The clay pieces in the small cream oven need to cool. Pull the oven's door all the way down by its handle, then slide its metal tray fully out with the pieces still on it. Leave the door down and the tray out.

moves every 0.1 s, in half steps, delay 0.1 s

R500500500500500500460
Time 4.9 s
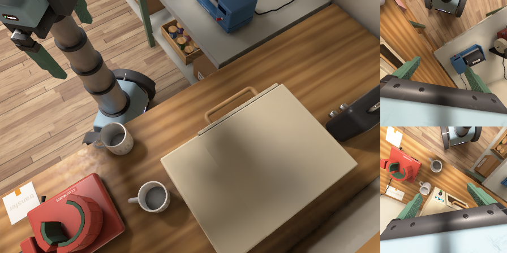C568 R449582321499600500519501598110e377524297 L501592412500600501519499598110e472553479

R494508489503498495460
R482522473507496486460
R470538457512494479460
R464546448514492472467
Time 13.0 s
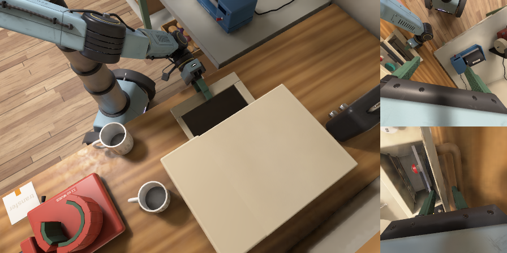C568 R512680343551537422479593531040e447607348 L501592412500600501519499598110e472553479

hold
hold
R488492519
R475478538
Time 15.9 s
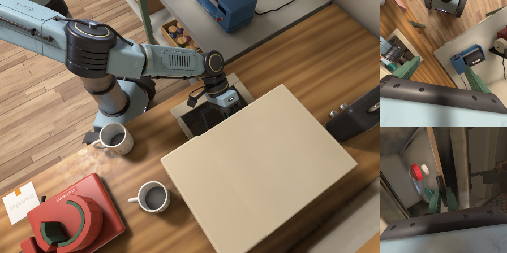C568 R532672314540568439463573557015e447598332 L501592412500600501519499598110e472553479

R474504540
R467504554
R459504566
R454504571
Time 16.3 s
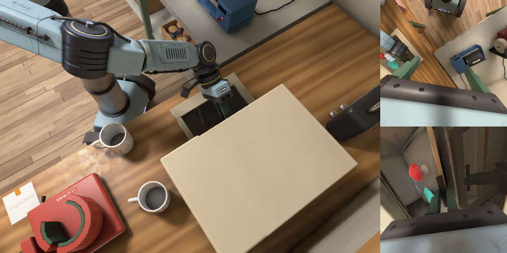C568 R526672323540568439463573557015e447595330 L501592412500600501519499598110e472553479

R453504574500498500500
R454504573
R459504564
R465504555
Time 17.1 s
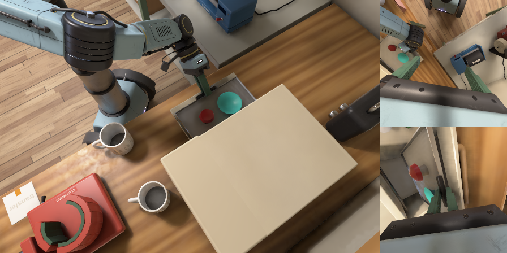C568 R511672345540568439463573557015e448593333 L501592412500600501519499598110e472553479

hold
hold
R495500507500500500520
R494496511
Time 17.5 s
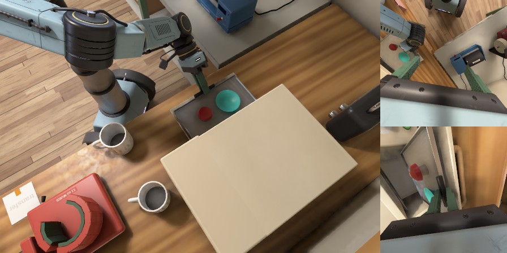C568 R510672347540568439463574557015e449593334 L501592412500600501519499598110e472553479

R486480521e499494496
R480462529502500502540
R476436532512500508540
R478414531522500516540
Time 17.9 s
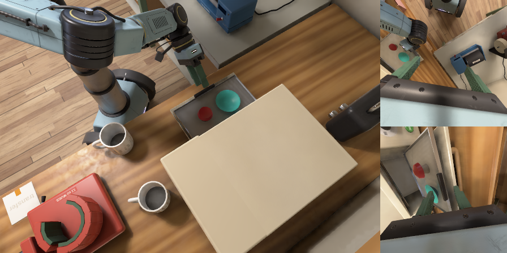C568 R507666352540569440462572558056e449591333 L501592412500600501519499598110e472553479

R484404522529500518540
R489410515529502518533
R495444507517500513500
R498480502506500507500
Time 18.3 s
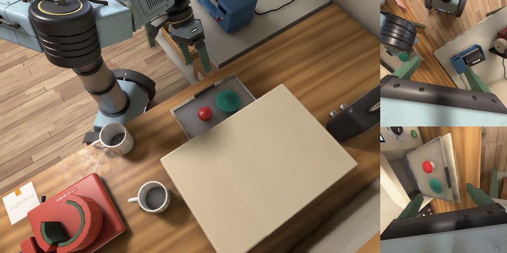C568 R504647357531584455454555570110e447578325 L501592412500600501519499598110e472553479

hold
hold
hold
hold
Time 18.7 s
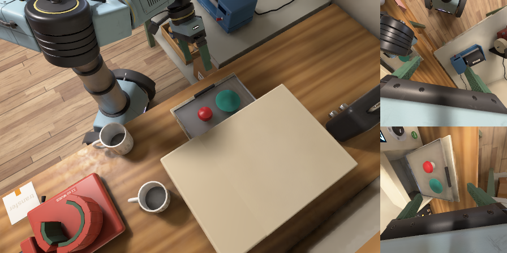C568 R504646357529585456453553571110e446576324 L501592412500600501519499598110e472553479

hold
hold
hold
hold
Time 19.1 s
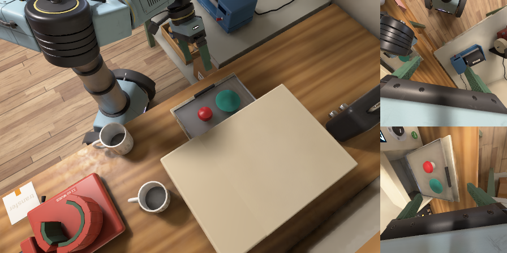C568 R504646357529585455453553571110e446576324 L501592412500600501519499598110e472553479

hold
hold
hold
hold
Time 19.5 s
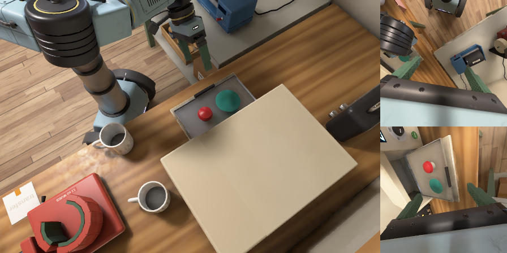C568 R504646357529585455453553571110e446576324 L501592412500600501519499598110e472553479

done
